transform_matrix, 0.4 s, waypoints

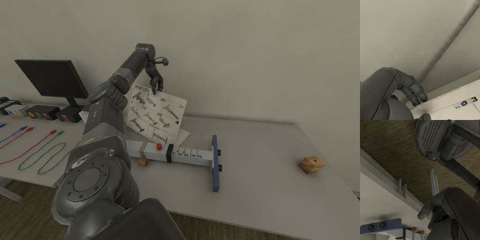R 322 -243 168, 32 95 1, -38 14 -92, 27, tips 15 18 124, 15 76 125, 7 44 74, -10 40 66, -21 39 59. L 391 700 253, -36 -9 -93, -84 -41 36, 17, tips 16 -33 123, 23 -66 125, 6 -65 124, -10 -40 65, -21 -39 59. Base. Head 50 37. Camera 68 68 590, 48 62 -62, 77 -64 -3
right matrix: 0.871 -0.376 0.316 0.322 -0.285 0.137 0.949 -0.243 -0.400 -0.916 0.013 0.168; gripper: 0.027; thumb: 0.015 0.018 0.124; index: 0.015 0.076 0.125; middle: 0.007 0.044 0.074; ring: -0.010 0.040 0.066; little: -0.021 0.039 0.059
left matrix: 0.409 -0.839 -0.359 0.391 -0.910 -0.406 -0.088 0.700 -0.072 0.363 -0.929 0.253; gripper: 0.017; thumb: 0.016 -0.033 0.123; index: 0.023 -0.066 0.125; middle: 0.006 -0.065 0.124; ring: -0.010 -0.040 0.065; little: -0.021 -0.039 0.059
base: 0.000 0.000 0.000
head: 0.881 0.640

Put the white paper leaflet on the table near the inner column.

right matrix: 0.871 -0.376 0.316 0.322 -0.285 0.138 0.949 -0.242 -0.400 -0.917 0.013 0.168; thumb: 0.015 0.017 0.124; little: -0.022 0.039 0.059
left matrix: 0.409 -0.839 -0.359 0.391 -0.910 -0.406 -0.089 0.700 -0.071 0.363 -0.929 0.253; gripper: 0.029; thumb: 0.015 -0.025 0.124; index: 0.023 -0.069 0.125; middle: 0.006 -0.069 0.126; ring: -0.010 -0.041 0.066
